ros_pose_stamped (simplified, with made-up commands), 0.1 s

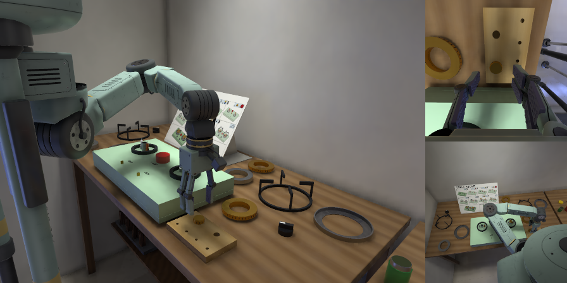R 437 -231 78, 0 1 -100, -98 20 0, 60. Base. Camera -51 -640 445, 76 57 -31, 61 -79 3
pose: {position: {x: 0.4370, y: -0.2314, z: 0.0778}, orientation: {x: -0.631, y: 0.776, z: 0.002, w: 0.003}}
gripper: {position: 0.0603}
base: {forward: 0.0000, left: 0.0000, turn_left: 0.000}

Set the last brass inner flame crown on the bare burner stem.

pose: {position: {x: 0.4375, y: -0.2323, z: 0.0679}, orientation: {x: -0.631, y: 0.776, z: -0.001, w: 0.002}}
